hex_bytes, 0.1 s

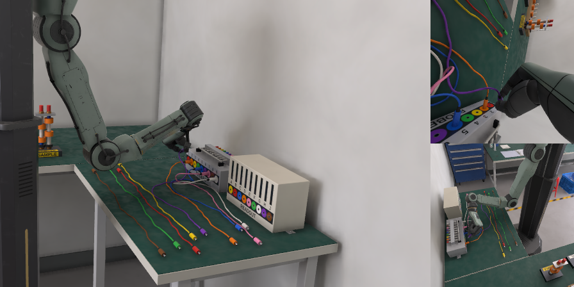R -84 557 1973, 38 66 65, -91 16 38, 0, tips 19 45 148, 21 70 150, 8 54 76, -14 52 68. Base. Camera 663, 2 26 97, 100 -8 0

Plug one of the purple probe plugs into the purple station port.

8967677D38C4826954FFE8098297E58097D97E6800800800800800800800800800
